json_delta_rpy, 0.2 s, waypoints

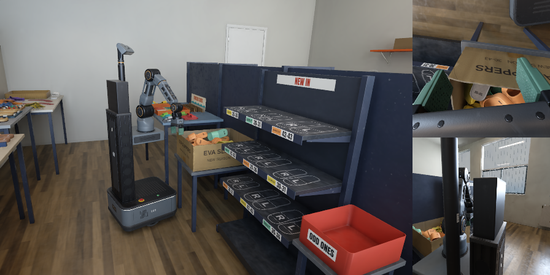R 149 -365 850, -4 -10 -99, -3 99 -10, 93. Base. Camera -868 -2052 1375, 59 76 -27, 80 -60 3

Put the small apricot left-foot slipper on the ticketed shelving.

{"arm": {"position": {"x": 29.4, "y": -3.4, "z": 2.3}, "rotation": {"roll": -13.8, "pitch": 0.4, "yaw": 5.5}, "grip": 0.88}}
